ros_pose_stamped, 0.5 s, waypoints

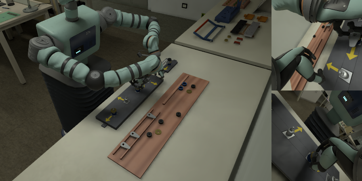R 434 52 36, 2 3 -100, -100 -6 -2, 12, tips 14 22 91, 14 55 92, 6 38 53. L 496 173 53, 0 0 -100, -91 42 0, 23, tips 13 -15 90, 13 -64 91, 5 -37 62. Base. Camera 991 -681 795, -47 60 -65, 81 58 -5
right_pose: {position: {x: 0.4344, y: 0.0517, z: 0.0364}, orientation: {x: -0.728, y: 0.685, z: 0.005, w: 0.017}}
right_gripper: {position: 0.0115}
right_thumb: {thumb_x: 0.0142, thumb_y: 0.0221, thumb_z: 0.0912}
right_index: {index_x: 0.0145, index_y: 0.0546, index_z: 0.0919}
right_middle: {middle_x: 0.0057, middle_y: 0.0379, middle_z: 0.0529}
left_pose: {position: {x: 0.4965, y: 0.1726, z: 0.0525}, orientation: {x: 0.539, y: -0.843, z: 0.002, w: 0.002}}
left_gripper: {position: 0.0228}
left_thumb: {thumb_x: 0.0130, thumb_y: -0.0149, thumb_z: 0.0903}
left_index: {index_x: 0.0134, index_y: -0.0638, index_z: 0.0914}
left_middle: {middle_x: 0.0053, middle_y: -0.0367, middle_z: 0.0624}
base: {forward: 0.0000, left: 0.0000, turn_left: 0.000}

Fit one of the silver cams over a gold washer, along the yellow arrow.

right_pose: {position: {x: 0.4350, y: 0.0517, z: 0.0363}, orientation: {x: -0.728, y: 0.685, z: 0.005, w: 0.018}}
right_gripper: {position: 0.0186}
right_thumb: {thumb_x: 0.0131, thumb_y: 0.0164, thumb_z: 0.0912}
right_index: {index_x: 0.0134, index_y: 0.0613, index_z: 0.0922}
right_middle: {middle_x: 0.0057, middle_y: 0.0369, middle_z: 0.0569}
left_pose: {position: {x: 0.4964, y: 0.1727, z: 0.0526}, orientation: {x: 0.539, y: -0.843, z: 0.002, w: 0.002}}
left_thumb: {thumb_x: 0.0130, thumb_y: -0.0141, thumb_z: 0.0903}
left_index: {index_x: 0.0132, index_y: -0.0645, index_z: 0.0913}
left_middle: {middle_x: 0.0053, middle_y: -0.0367, middle_z: 0.0625}
base: {forward: -0.0001, left: 0.0001, turn_left: 0.000}
